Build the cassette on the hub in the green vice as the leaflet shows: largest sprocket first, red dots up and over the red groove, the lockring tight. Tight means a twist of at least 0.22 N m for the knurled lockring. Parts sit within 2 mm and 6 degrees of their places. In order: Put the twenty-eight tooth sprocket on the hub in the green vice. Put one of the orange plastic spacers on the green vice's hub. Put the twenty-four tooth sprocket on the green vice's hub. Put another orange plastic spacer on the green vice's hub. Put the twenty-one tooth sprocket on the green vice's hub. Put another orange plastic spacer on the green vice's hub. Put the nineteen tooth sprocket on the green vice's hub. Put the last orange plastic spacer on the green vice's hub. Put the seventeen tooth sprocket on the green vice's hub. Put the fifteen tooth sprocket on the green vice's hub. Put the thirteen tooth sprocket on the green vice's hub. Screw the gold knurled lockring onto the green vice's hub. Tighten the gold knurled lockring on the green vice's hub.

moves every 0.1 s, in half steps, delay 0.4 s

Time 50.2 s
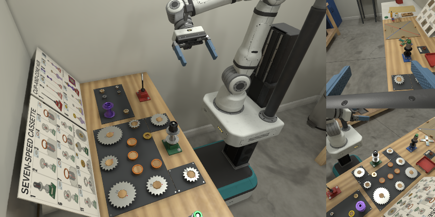C541 R532589416535544417407503462110e603543474

hold
R500504500
R500514500e500516500
R500530500e500532500
R500544500e500542500
R500552500e498542500
R500552500e498542500
R500546500e498542500
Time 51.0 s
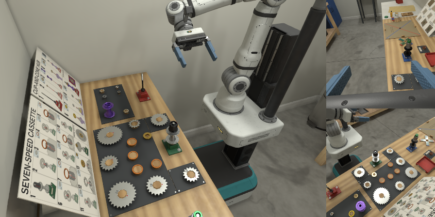C541 R532592416535544417407503462110e603546474

R500542500e500542500
R500540500e500542500
R500538500e500542500
R500538500e500542500
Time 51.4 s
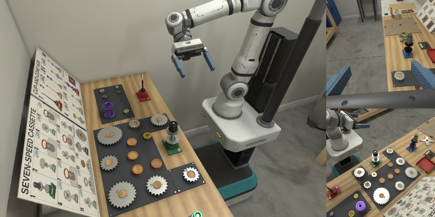C541 R533602416535544417407503462110e602555474

R500542500e500542500
R500542500e500542500
R500536500e502542500
R500524500e504538500
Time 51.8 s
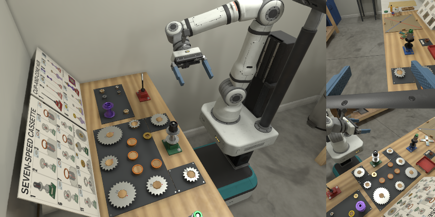C541 R533611416535544417407503462110e602563474

hold
hold
hold
hold
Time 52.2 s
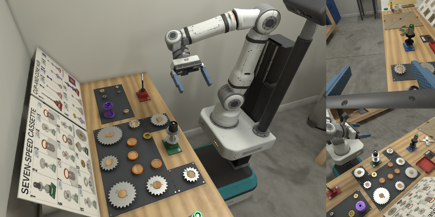C541 R532618416535544417407503462110e602572474

hold
R496520506508498503500
R491542511515496507500
R487560517523494512500
R486570523529492515492
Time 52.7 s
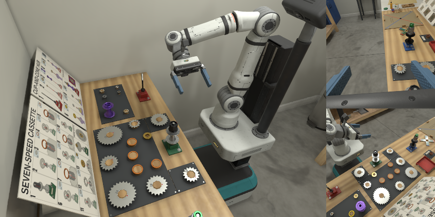C541 R532618416535544417407503462110e603573474

R483576529533490515500
R481576535535490517486
R481572538533488519500
R480566540533486519495
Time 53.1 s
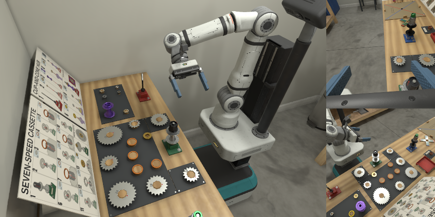C541 R531628419535556424409502460110e600572474

R478562542533484517500
R476558542531482519494
R476554544529482519500
R474550544529480519495
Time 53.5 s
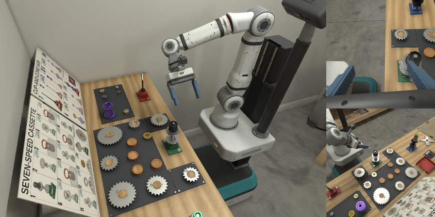C541 R527643426532575443412501452092e596572474

R470546544529478519500
R470540544527478518495
R468536543527478518500
R466532543527476518494
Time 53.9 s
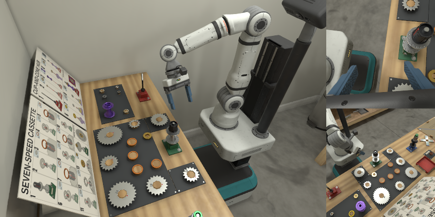C541 R522655435528589464419502442081e591572473

R465528539525474516500
R465524537523474516495
R461522535523474516500
R461518533523474518495
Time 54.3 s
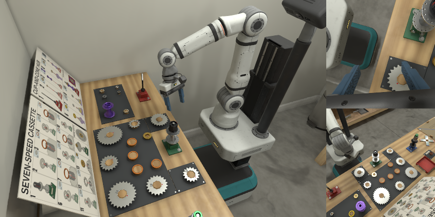C541 R515664444520597487429505430071e588572472

R459516531523472516500
R457512528521470516496
R456510524521470514500
R456508520521470514495
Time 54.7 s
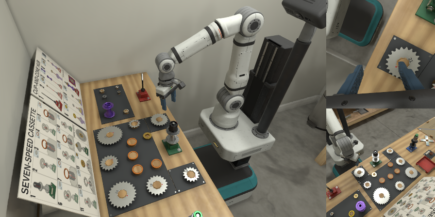C541 R508669452509599506443510418060e584572471

R456506516519470514500
R455504514519470514495
R455502510519468514500
R455502504519468514495
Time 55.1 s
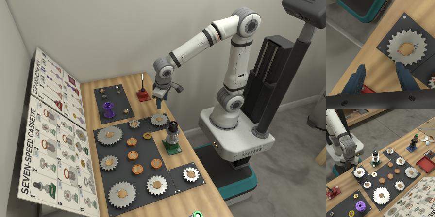C541 R499671458496598522460518410051e581573470

R458500502517468512500
R456498500517466510496
R456498494517466510500
R457498490517466510495
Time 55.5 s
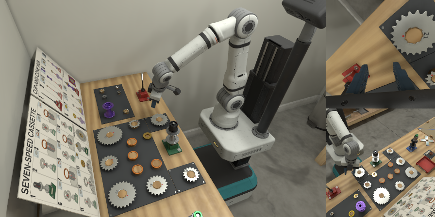C541 R489672460481593532479528406041e578573468

R459498486515466509500
R461498485515466509497
R464498481515466509500
R464498477515466507500
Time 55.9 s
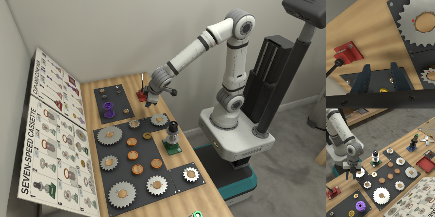C541 R480672459466587537500539408032e575574467

R464500473516466505500
R466500471516464505500
R469500469516464505500
R473500468516464505500
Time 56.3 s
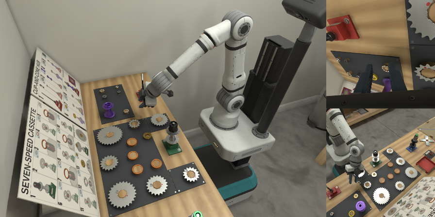C541 R472672456452580536519550415028e572574465

R473504462516464505500
R477504460514466505500
R479504460514466503500
R482504458514464503500
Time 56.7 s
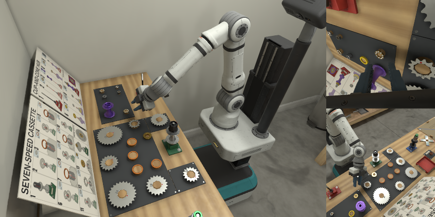C541 R465672450441574531538560429028e569575463

R484508454514464503500
R488510455514464501500
R490510455516464501500
R494510453514464501500
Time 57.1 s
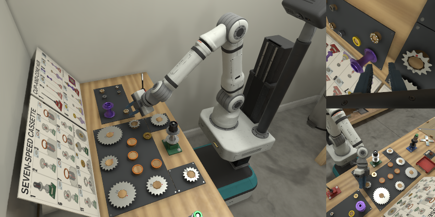C541 R460673441432570522552568448028e567576461

R496512451514464501500
R498512454514466501500
R501512460512468501500
R503512464510472499500
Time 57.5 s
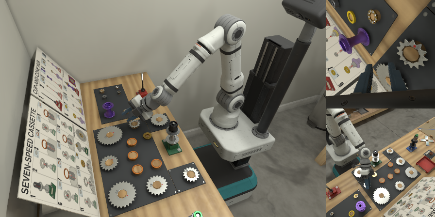C541 R457675432427567511562573470028e564577459

R505510470510478499500
R502510474508482501500
R504506482504486500500
R503504490502492498500
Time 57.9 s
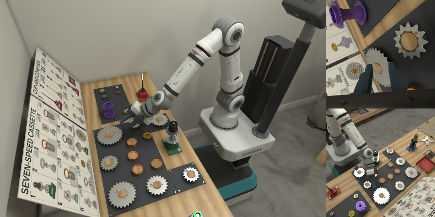C541 R457678422425566500566575493028e563577457

R500500496502496500500
hold
R500500500500500500500
hold
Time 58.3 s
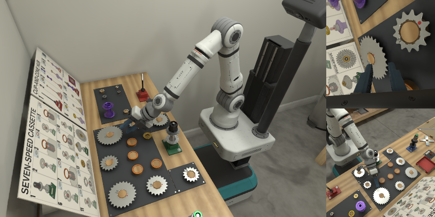C541 R458680418426567494567574505028e562578456

hold
R498492500
R498488500
R496504500
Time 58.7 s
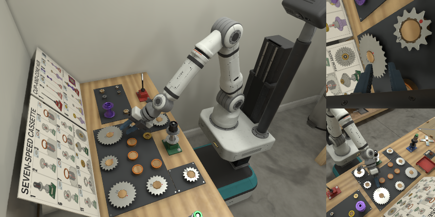C541 R458680417426567494567574506028e562578456

R494528499
R490534499
R486524499
R482512498
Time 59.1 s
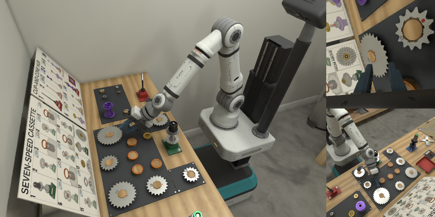C541 R458678417426567494567574506028e562578456

R480508498
R476502498
R474498498
R472498498
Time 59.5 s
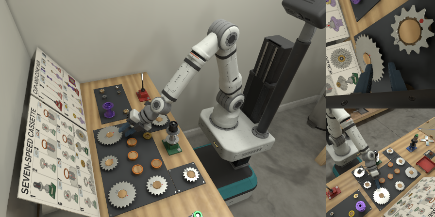C541 R455684417426567494567574506028e557580454

R470496497500500502496
R474488498499500510500
R490482499498500518486
R500474500498500520500
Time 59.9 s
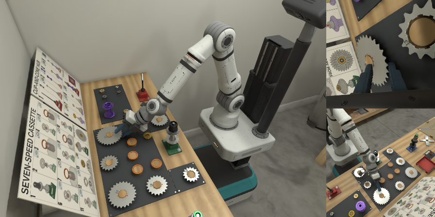C541 R451685417426567494567574506029e554582453

R496474500498500518483
R494478499498500518500
R496482500498500518500
R500492498499500512500
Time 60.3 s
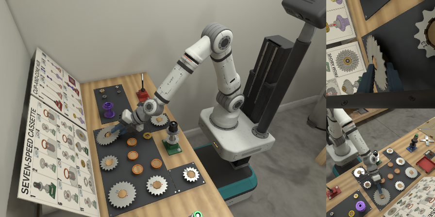C541 R447682416421561493561579505014e553582452

R498490500499500508500
R498478500499500508500
R500468500499500508500
R504446498499502508500
